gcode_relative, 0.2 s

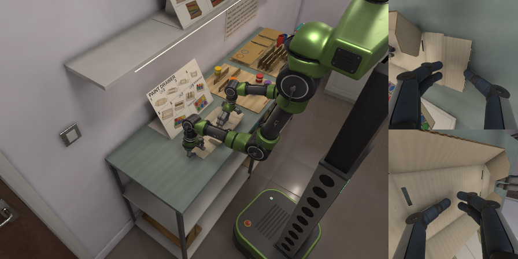R 517 48 883, -10 63 -77, -14 76 64, 12, tips 0 -13 144, 12 15 147, -12 15 147. L 483 278 888, 7 -43 -90, -14 89 -44, 40, tips 0 29 145, 12 -28 146, -12 -28 147. Base. Camera -200 918 2062, 50 -46 -74, -69 -72 -2

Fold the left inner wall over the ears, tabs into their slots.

T1 G91 G1 X0.0 Y0.0 Z0.0 A0.0 B0.0 C0.0 S48.3
T2 G91 G1 X0.6 Y-7.5 Z0.7 A0.0 B0.0 C0.0 S40.0
